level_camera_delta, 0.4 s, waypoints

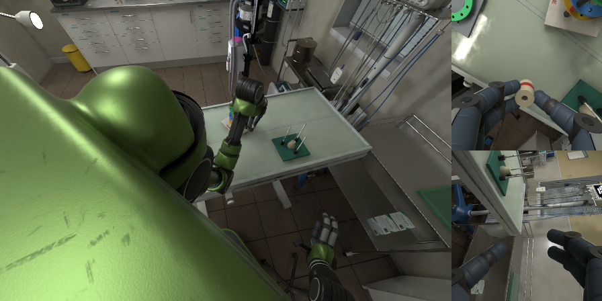R 341 615 104, 46 17 87, 8 -99 15, 49, tips 0 -34 145, 12 33 146, -12 33 146. L 123 572 514, -4 100 -2, 73 4 68, 13, tips 0 15 145, 12 -16 146, -12 -14 147. Base. Head 52 57. Camera 812, 0 84 55, 100 0 0

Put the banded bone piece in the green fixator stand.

Rt500500500i500500500m500500500 L660504521500525500487t500494498i500505499m500506498 B500500500
